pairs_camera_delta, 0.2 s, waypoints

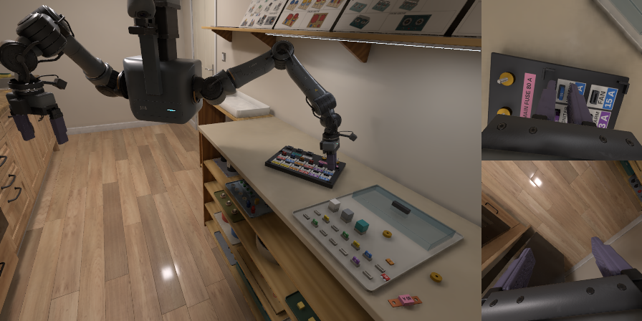R -549 -66 685, -5 88 47, 99 10 -9, 94. L 412 24 1101, 16 93 34, -55 37 -75, 22. Base. Camera 572, 5 -88 -47

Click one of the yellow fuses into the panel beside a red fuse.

R: position x=+0 y=+0 z=+0 | L: position x=+0 y=-6 z=-3 | base forward=+0 left=+0 turn_left=+0.0
